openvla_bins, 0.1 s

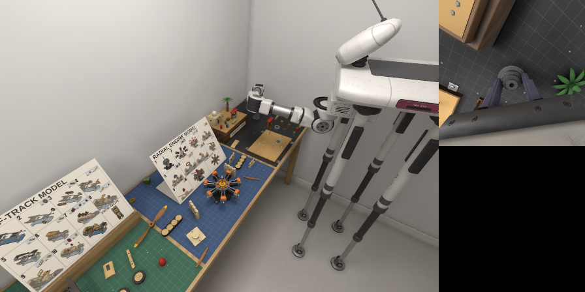R 286 -233 1680, 3 76 65, -17 -64 75, 42. Base. Camera 965, -3 -76 -65

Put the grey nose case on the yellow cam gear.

125 118 112 128 128 128 85 128 128 128
